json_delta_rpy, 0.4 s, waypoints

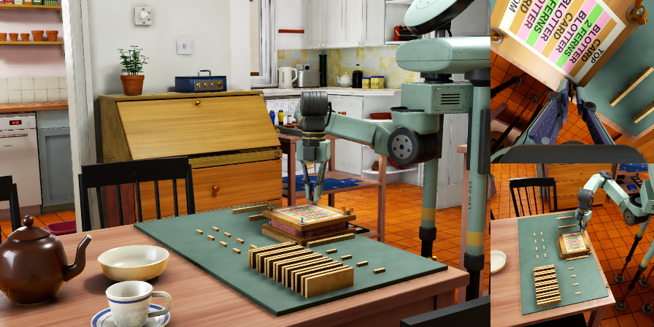R 536 55 846, 1 0 -100, 86 -50 1, 12. Base. Camera 946 1600 1199, -14 -98 -16, -99 15 -2

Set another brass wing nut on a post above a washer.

{"arm": {"position": {"x": -0.3, "y": -0.2, "z": 2.8}, "rotation": {"roll": 0.4, "pitch": 0.2, "yaw": -0.2}, "grip": 0.00}, "base": {"forward": -0.1, "left": -0.4, "turn_left": 0.0}}
